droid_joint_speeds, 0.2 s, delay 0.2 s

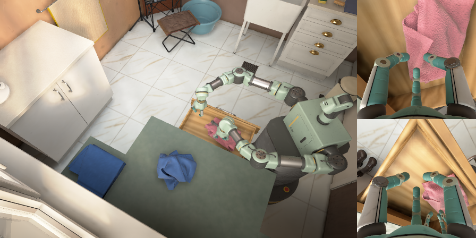R joints 83 48 -86 70 -127 105 15, 578 -396 790, 0 1 -100, -89 45 0, 34, tips 0 -26 146, 21 12 146, -22 13 146. L joints 85 -14 -98 63 -114 89 -63, 471 -191 757, -4 -12 -99, -39 -91 13, 35, tips 0 26 147, 23 -13 147, -22 -13 147. Torso joints 249. Base. Camera 906 403 2183, -10 -48 -87, -98 21 0

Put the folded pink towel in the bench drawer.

[0.00, 0.00, 0.00, 0.00, 0.00, 0.00, 0.00, 0.75, 0.000, 0.000, 0.000, 0.000, 0.000, 0.000, 0.000, 0.000, 0.000, -0.07, -0.21, -0.03, -0.44, 0.06, -0.01, -0.24, 0.75, 0.000, 0.000, 0.000, 0.000, 0.000, 0.000, 0.000, 0.000, 0.000, 0.000, 0.000, 0.000, 0.00]
